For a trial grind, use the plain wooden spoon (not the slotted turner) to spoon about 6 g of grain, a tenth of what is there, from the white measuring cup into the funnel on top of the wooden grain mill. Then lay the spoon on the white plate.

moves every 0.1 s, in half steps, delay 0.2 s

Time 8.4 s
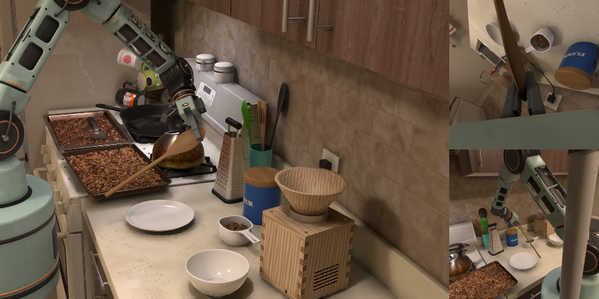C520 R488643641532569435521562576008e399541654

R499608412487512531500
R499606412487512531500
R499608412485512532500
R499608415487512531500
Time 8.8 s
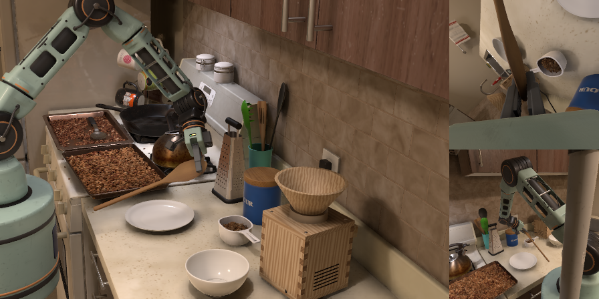C520 R488662626514567428514571569008e413551657

R499612425488512526500
R499616446492508519500
R499612467495504512500
R499596486498502506500
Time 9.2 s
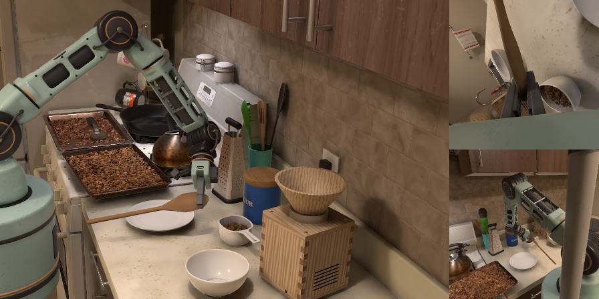C520 R488680613498563422506578562008e428567657

R500572494
R498552499
R498534499
R500518500
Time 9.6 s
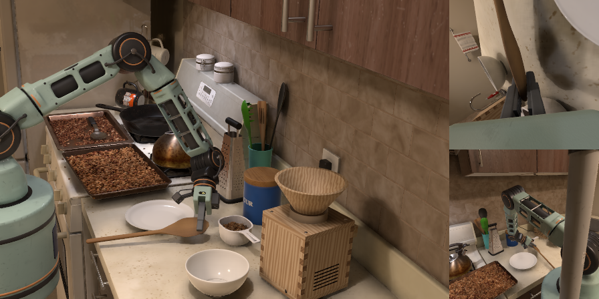C520 R488696610494561421504579561008e436581659

hold
hold
hold
R498500499500500500516
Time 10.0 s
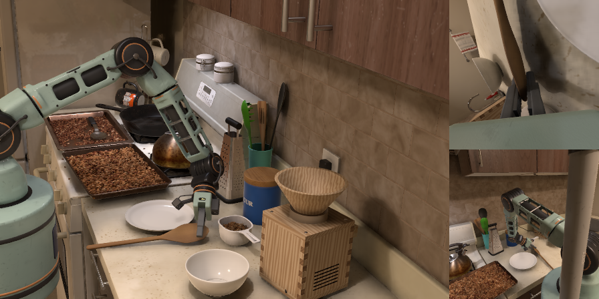C520 R488699610494561421504579561008e438584659

hold
hold
hold
hold
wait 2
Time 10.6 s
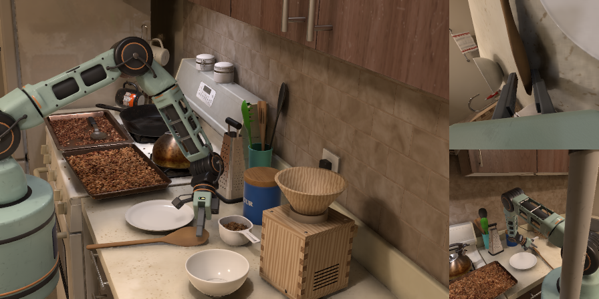C520 R488698610494561421504579561022e438584659

hold
R500502503
R501496511
R500486524
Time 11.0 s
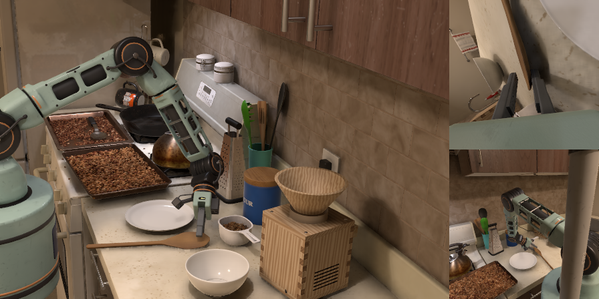C520 R488698610494561421504579561022e438584659

R500474540e489480501
R498462543504498501500e484466497
R485458532513498500500
R473456516526496501500
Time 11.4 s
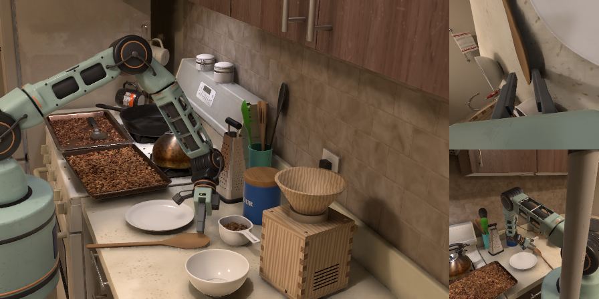C520 R488696614494561421504579561024e437583660

R457458500534494500500
R451458490541492501500
R448460487543490502500
R445460487544490504500
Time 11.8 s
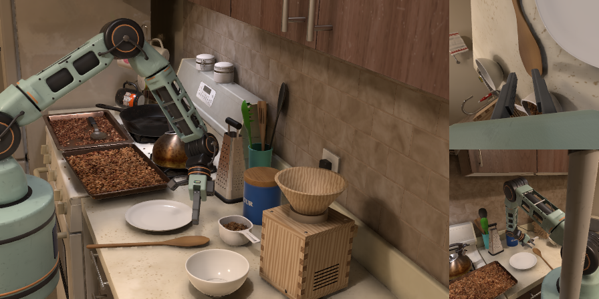C520 R483689617496572430502570572024e432571655

R444466486544490504500
R442474485546492502500
R441486486544492501500
R441494486544492501500
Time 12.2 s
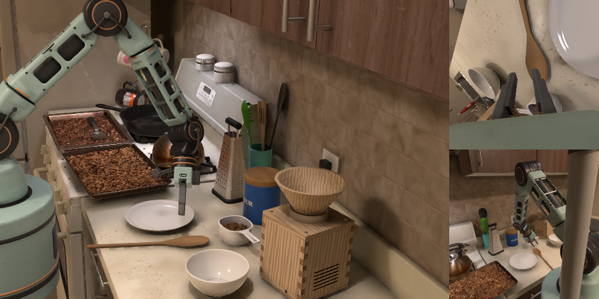C520 R474683614499587451496549587024e425553641

R436506485544492501500
R435512484546492502500
R435518484543492502500
R441518486540492503500
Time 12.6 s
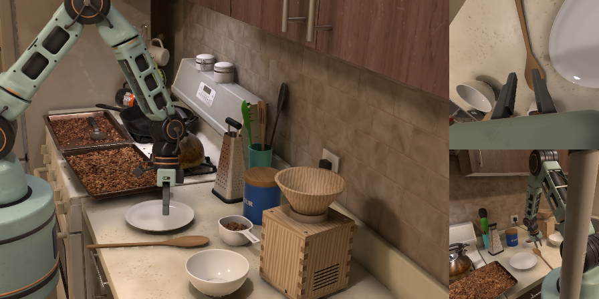C520 R464683612500597474492526596024e418543626

R452516488533492502500
R465512491526494501500
R478506495
R489504498
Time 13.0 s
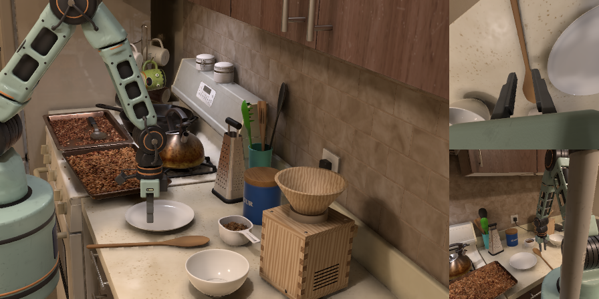C520 R456685610500600493487507599024e416540608

R497500500503500500500
hold
hold
hold
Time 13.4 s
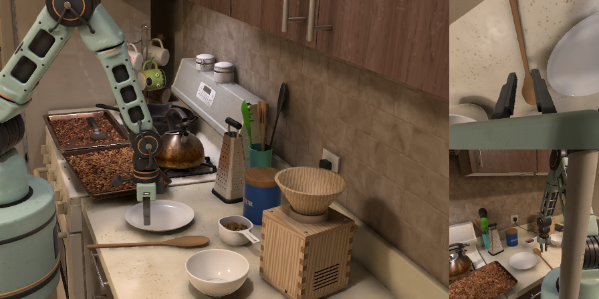C520 R454686610500600500486500599024e415540602

R498500499
R498502499500500500496
R497514497500502500500
R498532499
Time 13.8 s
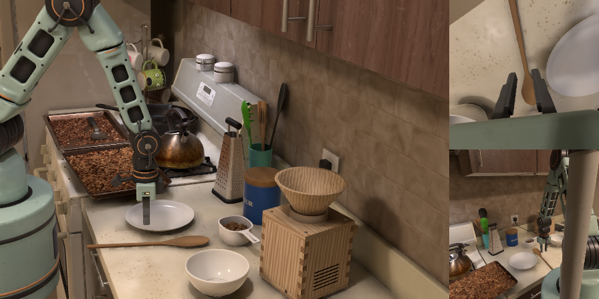C520 R453686610500600500486500599024e415540602

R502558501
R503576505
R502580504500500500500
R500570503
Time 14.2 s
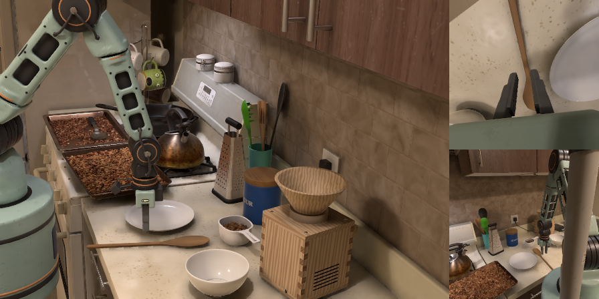C520 R453693609500600500487500599020e419543602

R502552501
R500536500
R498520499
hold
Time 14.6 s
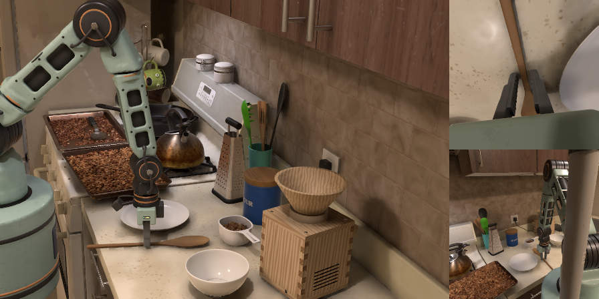C520 R453704610500600500487500599020e429551605

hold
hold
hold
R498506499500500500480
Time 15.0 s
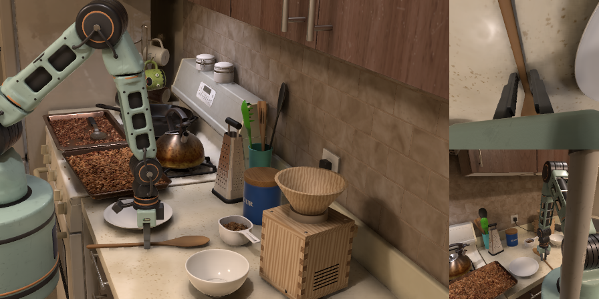C520 R453705610500600500487500599020e431553606

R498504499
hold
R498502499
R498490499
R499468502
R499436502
